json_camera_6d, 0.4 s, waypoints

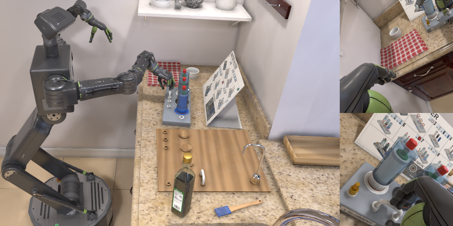R -18 -148 1855, 7 82 56, 99 0 -13, 26, tips 15 26 124, 23 67 125, 6 67 125, -10 40 66, -21 39 59. L -418 -437 1938, -6 82 56, -97 8 -22, 96, tips 15 12 123, 21 -106 124, 4 -106 125, -13 -107 122, -28 -104 102. Base. Camera 1022, 7 -82 -57
{"right": {"position": [-0.018, -0.148, 1.855], "rotation": [0.103, -0.567, 0.818, 0.992, -0.001, -0.126], "gripper": 0.026, "thumb": [0.015, 0.026, 0.124], "index": [0.023, 0.067, 0.125], "middle": [0.006, 0.067, 0.125], "ring": [-0.010, 0.040, 0.066], "little": [-0.021, 0.039, 0.059]}, "left": {"position": [-0.418, -0.437, 1.938], "rotation": [0.227, 0.561, -0.796, -0.972, 0.078, -0.223], "gripper": 0.096, "thumb": [0.015, 0.012, 0.123], "index": [0.021, -0.106, 0.124], "middle": [0.004, -0.106, 0.125], "ring": [-0.013, -0.107, 0.122], "little": [-0.028, -0.104, 0.102]}, "base": [0.000, 0.000, 0.000]}

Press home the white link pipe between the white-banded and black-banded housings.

{"right": {"position": [-0.020, -0.138, 1.860], "rotation": [0.103, -0.564, 0.819, 0.992, 0.001, -0.125], "gripper": 0.027, "thumb": [0.015, 0.025, 0.125], "index": [0.024, 0.067, 0.125], "middle": [0.006, 0.068, 0.126], "ring": [-0.010, 0.040, 0.066], "little": [-0.022, 0.039, 0.059]}, "left": {"position": [-0.418, -0.437, 1.938], "rotation": [0.228, 0.561, -0.796, -0.972, 0.078, -0.223], "gripper": 0.096, "thumb": [0.015, 0.012, 0.123], "index": [0.021, -0.106, 0.124], "middle": [0.004, -0.106, 0.125], "ring": [-0.013, -0.107, 0.122], "little": [-0.028, -0.104, 0.102]}, "base": [0.000, 0.000, 0.000]}
